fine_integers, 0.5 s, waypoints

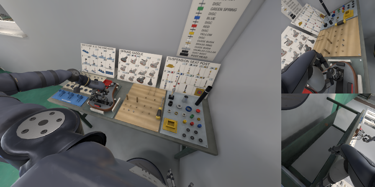R 229 -164 703, 95 -2 -30, -5 98 -22, 96, tips 15 -12 123, 21 106 124, 4 106 125, -13 107 122, -28 104 102. L 345 502 924, -1 0 -100, -76 65 1, 4, tips 18 -33 107, 18 -60 108, 7 -44 67, -10 -41 59, -22 -40 54. Head 32 49. Camera 116 41 1444, 56 35 -75, 52 -85 0
22885,-16366,70264,-1946,18664,-1728,9600,1499,-1207,12306,2110,10567,12423,397,10635,12532,-1253,10672,12161,-2814,10439,10221,34459,50234,92393,13045,-28485,-143,437,1770,-3272,10663,1804,-6028,10782,670,-4391,6677,-975,-4117,5889,-2203,-4049,5360,5509,8494

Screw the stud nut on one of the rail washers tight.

22901,-16289,70270,-1948,18664,-1725,9600,1492,-1200,12307,2112,10562,12425,393,10631,12533,-1256,10666,12164,-2815,10434,10224,34347,50425,92393,19958,-24223,-75,371,1780,-3336,10641,1787,-6046,10777,573,-4386,7442,-969,-4023,6565,-2096,-3904,5918,5512,8495
